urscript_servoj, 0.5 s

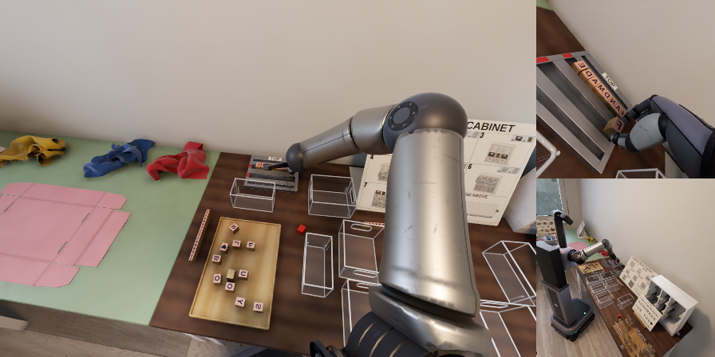R joints 125 32 14 95 65 32 -74, 577 -279 50, 2 -2 -100, 88 -47 3, 9, tips 13 24 104, 13 54 105, 6 38 53, -8 36 46. Torso joints 702. Base. Head -20 49. Camera 125 -28 612, 62 -22 -76, -34 -94 0
servoj([2.1900, 0.5580, 0.2494, 1.6578, 1.1308, 0.5610, -1.2977])
rq_move(226)
set_thumb([0.013, 0.024, 0.104])
set_index([0.013, 0.054, 0.105])
set_middle([0.006, 0.038, 0.053])
set_ring([-0.008, 0.036, 0.046])
set_torso([0.702])
set_base([0.000, 0.000, 0.0000])
set_head([-0.3488, 0.8555])

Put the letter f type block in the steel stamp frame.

servoj([2.1750, 0.5598, 0.2546, 1.6553, 1.1068, 0.5728, -1.2606])
rq_move(255)
set_thumb([0.014, 0.034, 0.102])
set_index([0.015, 0.043, 0.102])
set_ring([-0.008, 0.036, 0.047])
set_base([0.000, 0.000, 0.0003])
set_head([-0.3464, 0.8549])
